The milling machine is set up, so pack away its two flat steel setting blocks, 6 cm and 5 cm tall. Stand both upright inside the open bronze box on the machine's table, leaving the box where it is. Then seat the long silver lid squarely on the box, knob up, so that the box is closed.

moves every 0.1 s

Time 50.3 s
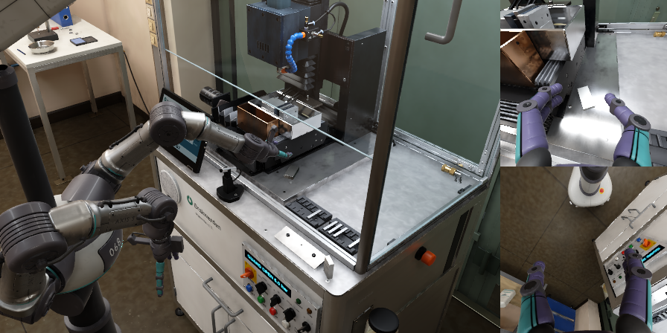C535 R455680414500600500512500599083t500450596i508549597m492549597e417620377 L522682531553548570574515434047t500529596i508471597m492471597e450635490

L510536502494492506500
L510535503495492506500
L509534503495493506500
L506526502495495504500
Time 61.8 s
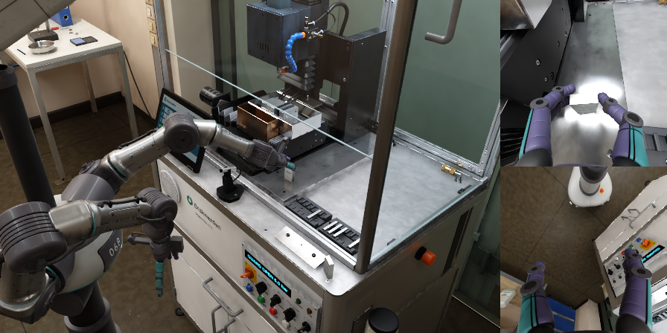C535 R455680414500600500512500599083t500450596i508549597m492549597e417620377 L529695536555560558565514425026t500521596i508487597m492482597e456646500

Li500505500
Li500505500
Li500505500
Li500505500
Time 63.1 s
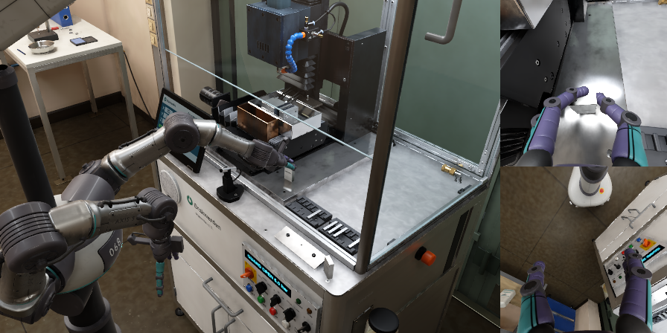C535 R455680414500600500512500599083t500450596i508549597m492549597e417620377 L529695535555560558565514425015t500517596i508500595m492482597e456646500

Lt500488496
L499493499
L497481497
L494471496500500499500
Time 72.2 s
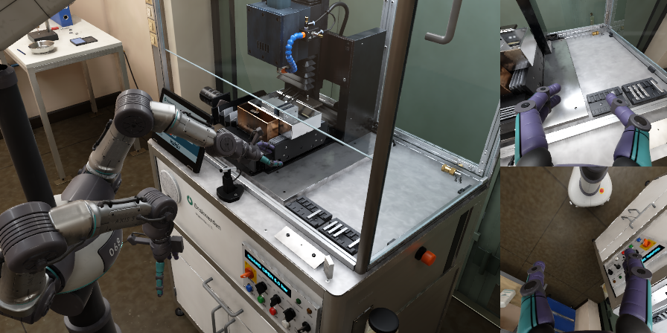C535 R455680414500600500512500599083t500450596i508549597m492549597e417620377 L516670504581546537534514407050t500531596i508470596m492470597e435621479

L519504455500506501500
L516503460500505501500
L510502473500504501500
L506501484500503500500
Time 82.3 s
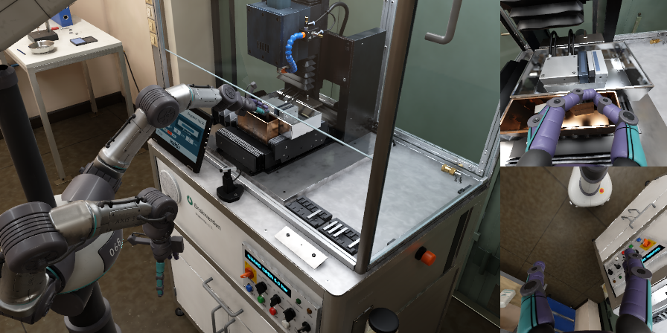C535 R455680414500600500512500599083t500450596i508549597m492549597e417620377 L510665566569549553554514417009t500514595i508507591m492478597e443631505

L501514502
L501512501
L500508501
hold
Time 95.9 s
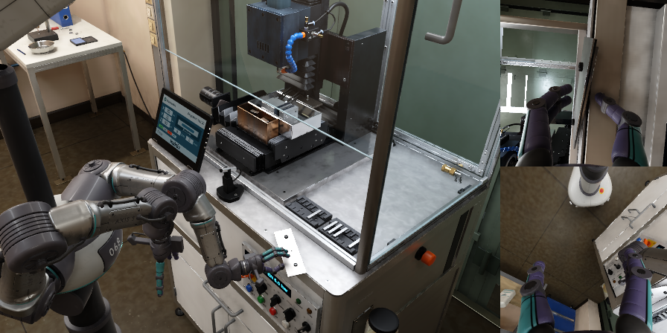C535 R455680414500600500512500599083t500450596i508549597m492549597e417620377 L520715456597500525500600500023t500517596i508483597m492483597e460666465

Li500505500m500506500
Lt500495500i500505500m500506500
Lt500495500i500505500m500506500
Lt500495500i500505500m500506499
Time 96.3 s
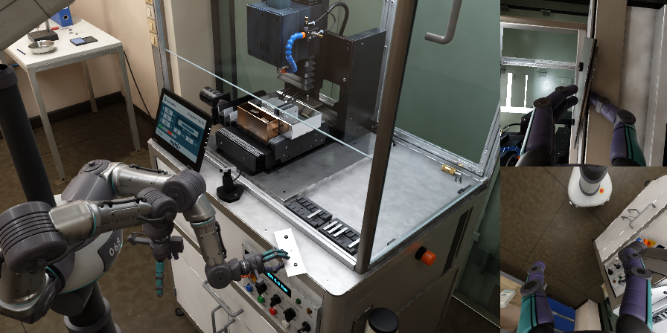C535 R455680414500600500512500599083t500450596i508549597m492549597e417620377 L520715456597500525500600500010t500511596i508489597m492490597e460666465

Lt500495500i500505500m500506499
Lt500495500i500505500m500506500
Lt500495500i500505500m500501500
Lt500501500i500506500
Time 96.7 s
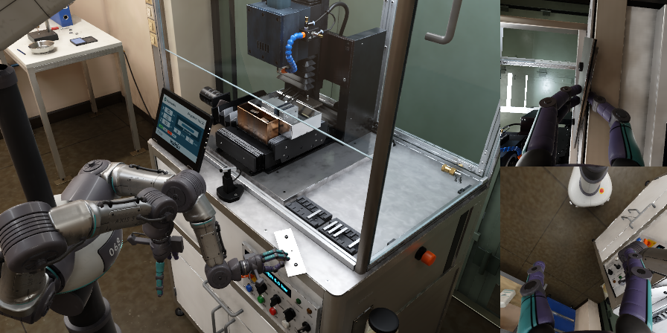C535 R455680414500600500512500599083t500450596i508549597m492549597e417620377 L520715456597500525500600500005t500508597i508493598m492492598e460666465

Lt500489494i500509496m500511495
Lt500478486i500517490m500519490
Lt500472478i500522484m500524485
hold
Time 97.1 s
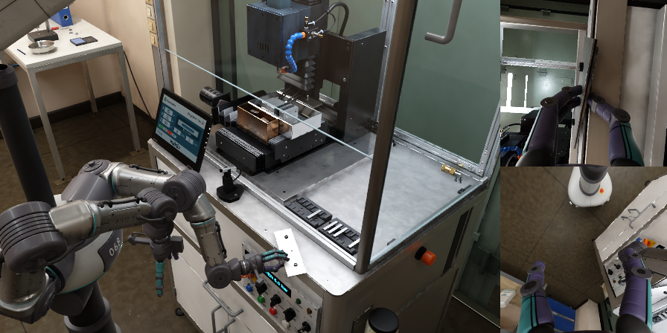C535 R455680414500600500512500599083t500450596i508549597m492549597e417620377 L520715456597500525500600500001t500507596i508495597m492494597e460666465

hold
Li500522486
Lt500474480m500524485
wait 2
L500490500
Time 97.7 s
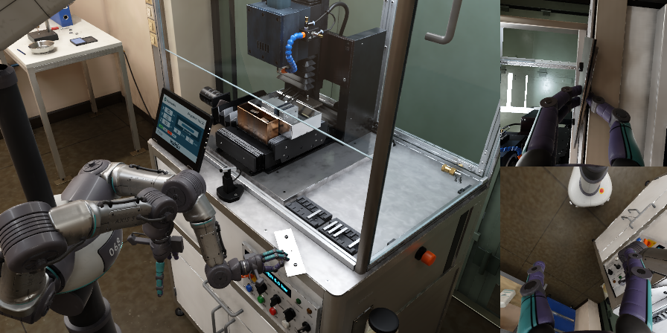C535 R455680414500600500512500599083t500450596i508549597m492549597e417620377 L520715456597500525500600500001t500506595i508494596m492494597e460666465

L500480500
L500475503500499500500
L501471509500498499500
L504468520500495499500
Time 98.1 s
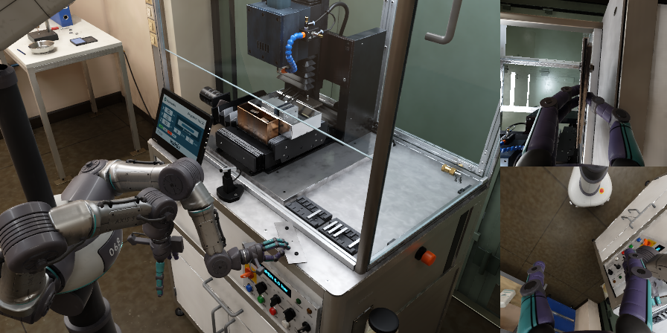C535 R455680414500600500512500599083t500450596i508549597m492549597e417620377 L520704458597500526500600500001t500506595i508494597m492494597e458657467

L506467529500492500500t500475481i500523484
L507467533500491500500
L505467535501490500500
L501469538500490500500
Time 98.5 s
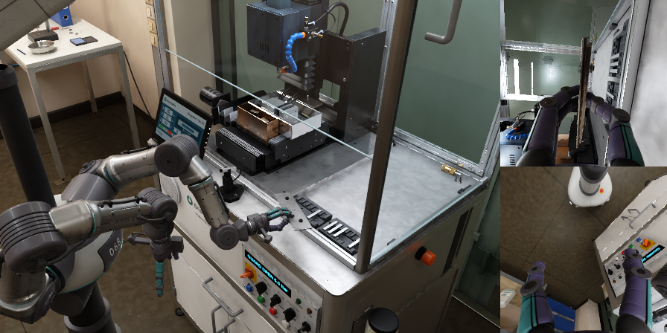C535 R455680414500600500512500599083t500450596i508549597m492549597e417620377 L523690472592500539500600500001t500506595i508494597m492494597e456645475

L496471541500491500500
L491475544500492500500
L488478546500492500500
L487479546500492500500
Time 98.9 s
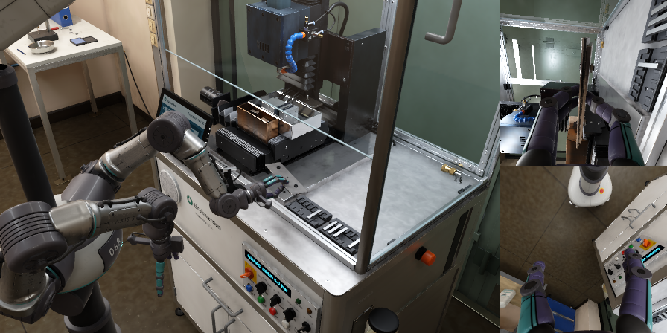C535 R455680414500600500512500599083t500450596i508549597m492549597e417620377 L519678492586500550500600500001t500506595i508494597m492494597e451635485

L486479546500493500500
L486479546500493500500
L486480546500492500500e481488527
L486481546501493500500
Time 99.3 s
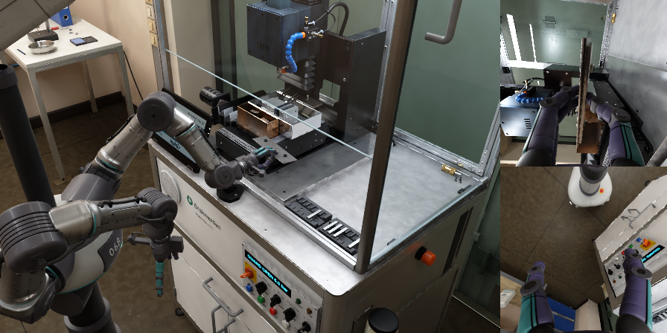C535 R455680414500600500512500599083t500450596i508549597m492549597e417620377 L513669513580500560500600500001t500506595i508494597m492494597e443628497

L486483546501494500500
L486487547500495500500
L486490547500496500500t500476482i500524483m500524484
L486494546
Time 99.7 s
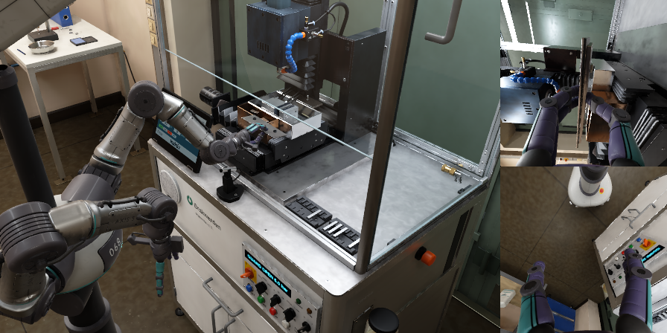C535 R455680414500600500512500599083t500450596i508549597m492549597e417620377 L507663534575500566500600500001t500506595i508494597m492494597e434626508

L487498546500499500500
L487500546
L487501545e489505517
L492503538e498504508
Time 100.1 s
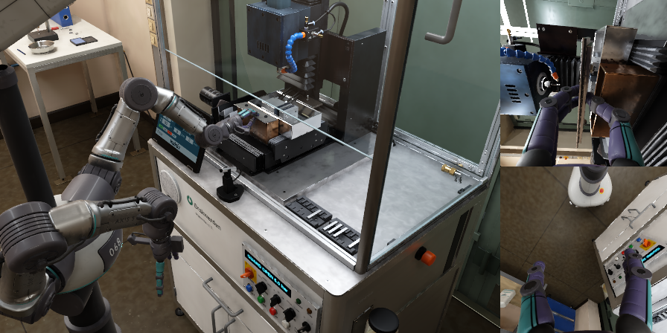C535 R455680414500600500512500599083t500450596i508549597m492549597e417620377 L502663555575500566500600500001t500506595i508494597m492494597e428628518

L497504528e505505503
L500503516e506504500
L500501507e504502498
hold
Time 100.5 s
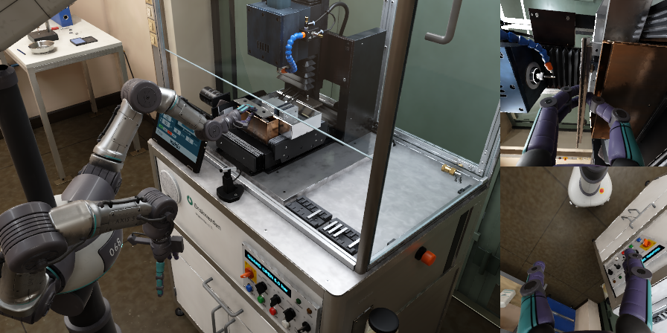C535 R455680414500600500512500599083t500450596i508549597m492549597e417620377 L501665563575500566500600500001t500506595i508494597m492494597e430629518

hold
hold
hold
hold
L501504500501498500500
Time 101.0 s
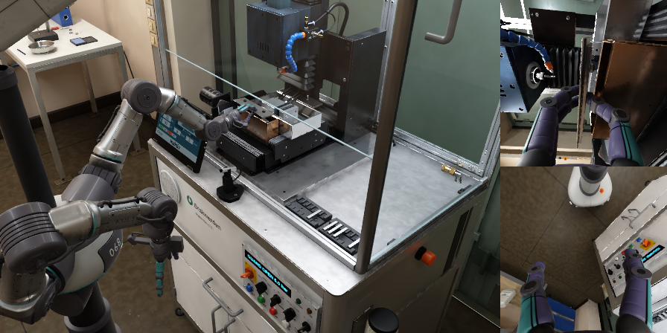C535 R455680414500600500512500599083t500450596i508549597m492549597e417620377 L501665563575500567500600500001t500506595i508494597m492494597e430629518

L502509500501497500500
L501509499t500476483
L500508499500499500500
L500505500
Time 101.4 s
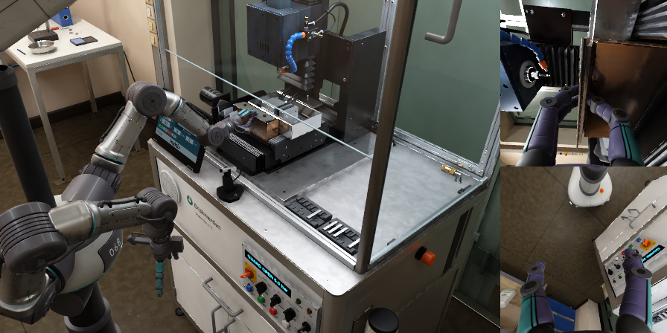C535 R455680414500600500512500599083t500450596i508549597m492549597e417620377 L502669563573500569500600501001t500506595i508494597m492494597e433631518

hold
hold
L500501500t500482489i500520488m500519489
Lt500493497i500507497m500507497
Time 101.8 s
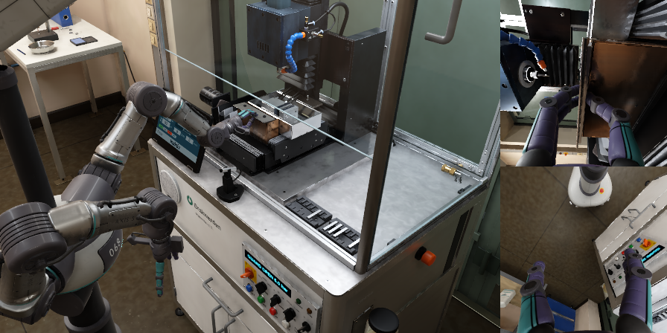C535 R455680414500600500512500599083t500450596i508549597m492549597e417620377 L502669563573500569500600501001t500506595i508493597m492493597e433631518

Lt500501500i500499500m500499500
hold
Lt500501500
Lt500501500i500500499m500500499
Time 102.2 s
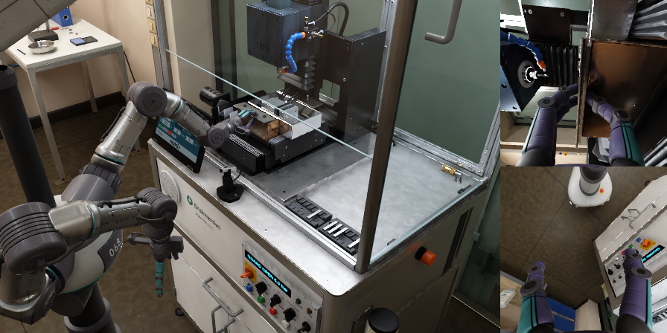C535 R455680414500600500512500599083t500450596i508549597m492549597e417620377 L502669563573500569500600501005t500507595i508491598m492491598e433631518

Lt500503500i500498499m500498499
Lt500508500i500493499m500493499
Lt500513501i500491500m500491500
Lt500514501i500494500m500493500
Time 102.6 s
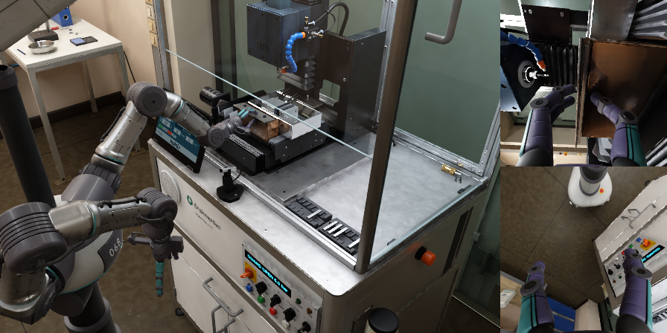C535 R455680414500600500512500599083t500450596i508549597m492549597e417620377 L502669563573500569500600501020t500515595i508484597m492484597e433631518

Lt500512501m500497500
Lt500509500
hold
Lt500503500
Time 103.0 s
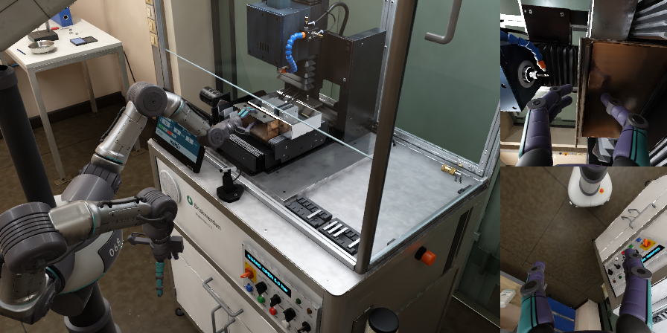C535 R455680414500600500512500599083t500450596i508549597m492549597e417620377 L502670563573500569500600501031t500525596i508483597m492483597e433631518

Lt500500501
Lt500498501
Lt500497501
L500499501t500496501
Lt500495500
Lt500495500
L499500499t500499500i500496500m500496500
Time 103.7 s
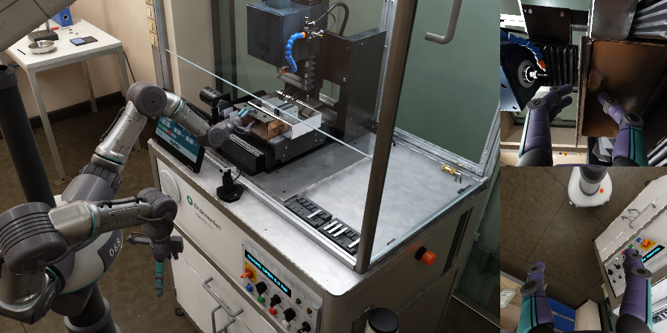C535 R455680414500600500512500599083t500450596i508549597m492549597e417620377 L502669563573500569500600501028t500522597i508483597m492483597e433631518

L494500494t500501500
L488500489500500501500m500497500
L486502494496502504500e490489495
L488505502492505508500e489490496
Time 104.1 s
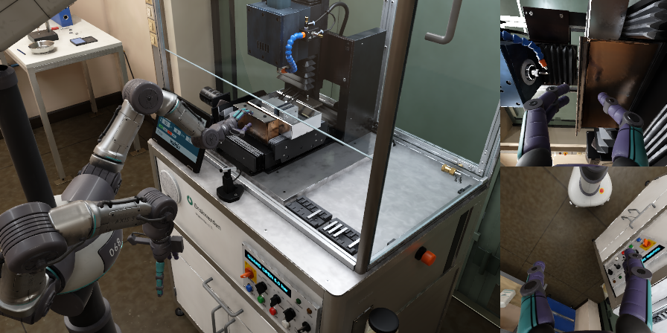C535 R455680414500600500512500599083t500450596i508549597m492549597e417620377 L497670560574503568497600498031t500522597i508479597m492479597e430628517

L490506507491506510500e490492498
L493506509491505509500e491495499
L498504508494503506500e498499500
L503502506e504502499
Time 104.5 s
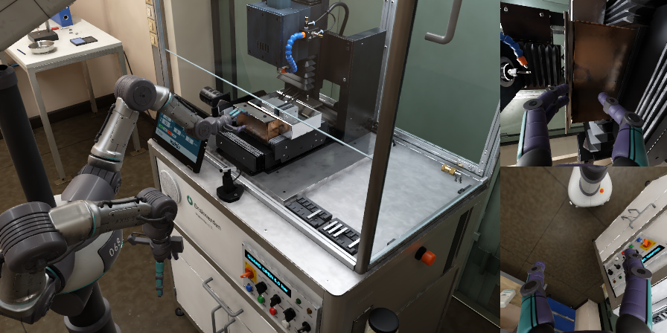C535 R455680414500600500512500599083t500450596i508549597m492549597e417620377 L495673563577521561484598487032t500522597i508479597m492479597e427626516

L505501505e507503499
L506501504e508503499
L506500504e507503500
L505500504e504504501
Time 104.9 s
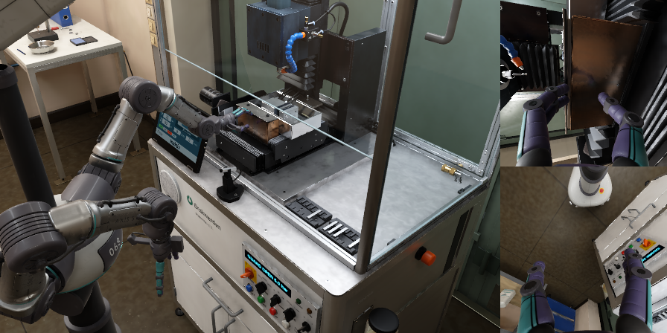C535 R455680414500600500512500599083t500450596i508549597m492549597e417620377 L497673565577521560483598487032t500522597i508479597m492479597e430627516

L503501503
L501500501
hold
hold
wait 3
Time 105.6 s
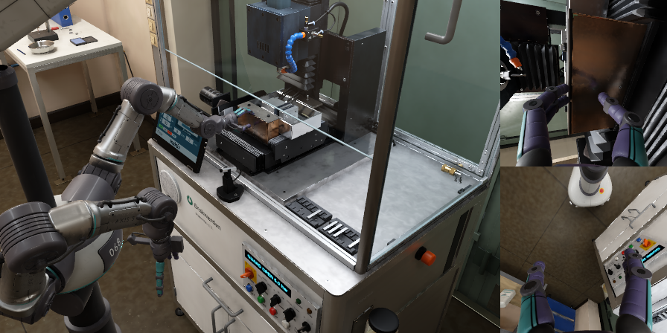C535 R455680414500600500512500599083t500450596i508549597m492549597e417620377 L498673566577521560484598487032t500522597i508479597m492479597e431628516

L489498490t500503500i500497500m500497500
L478495479t500506500i500493500m500493500e493483480
L475491468t500509500i500490500m500490500e497479463
L477489461t500511500i500489500m500489500e499480452
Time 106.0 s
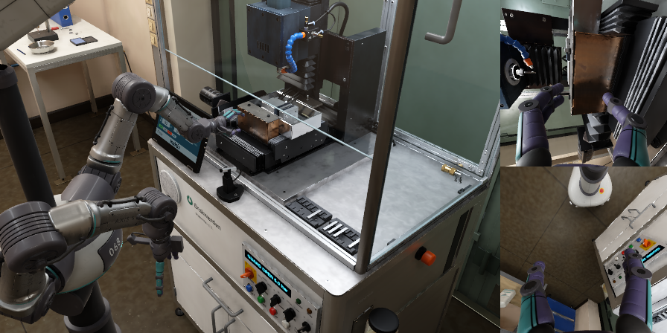C535 R455680414500600500512500599083t500450596i508549597m492549597e417620377 L489671555577521560483598487046t500529597i508472597m492472597e429622507

L478489460i500492500m500491500e499485447
L480490464i500495500e498490449
L487493477e499496465
L494497491e500500483
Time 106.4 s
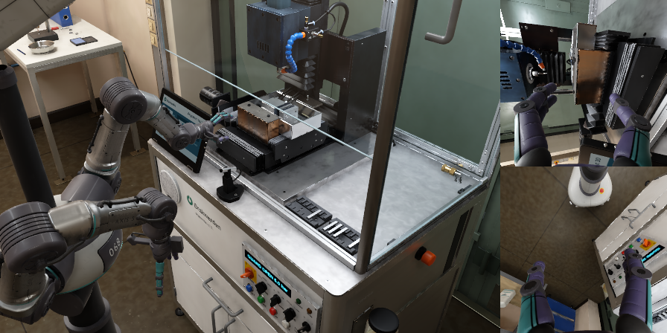C535 R455680414500600500512500599083t500450596i508549597m492549597e417620377 L482667543577521561484598487059t500535597i508465597m492465597e428617487

L498499498e501501494
hold
hold
hold
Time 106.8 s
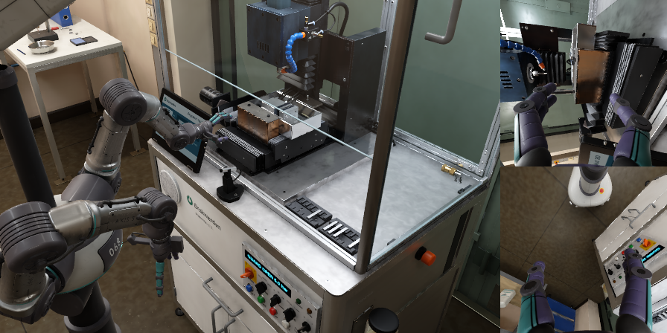C535 R455680414500600500512500599083t500450596i508549597m492549597e417620377 L482667542577521560483598487059t500535597i508465597m492465597e428617485

hold
L500500500
hold
hold
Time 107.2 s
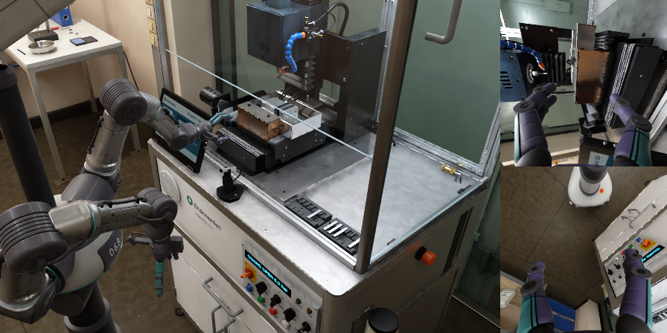C535 R455680414500600500512500599083t500450596i508549597m492549597e417620377 L482667542577521560483598487059t500535597i508465597m492465597e428617485

hold
hold
hold
hold
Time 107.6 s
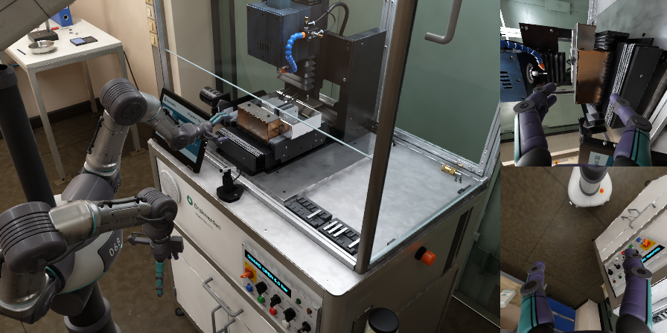C535 R455680414500600500512500599083t500450596i508549597m492549597e417620377 L482667542577521560483598487059t500535597i508465597m492465597e428617485

done
